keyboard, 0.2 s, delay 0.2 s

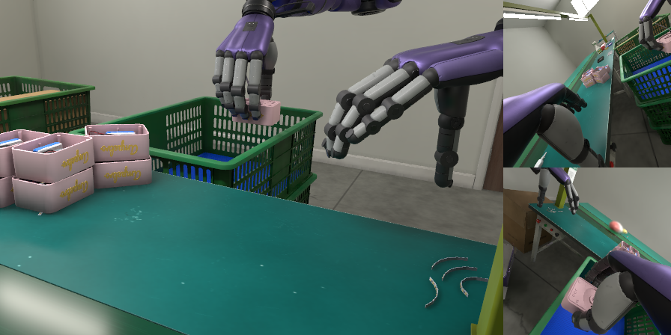R 27 235 1166, 8 100 -2, -34 1 -94, 76, tips 26 28 217, 37 130 219, 7 131 219, -21 131 212, -48 128 191. L 236 215 691, -28 96 -1, 96 28 5, 168, tips 26 19 216, 37 -182 218, 7 -183 219, -22 -184 213, -49 -181 180. Camera 1075, 1 33 94, 100 -4 0

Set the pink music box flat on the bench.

R> a3 s47 q3 x15 ring 0 1 1
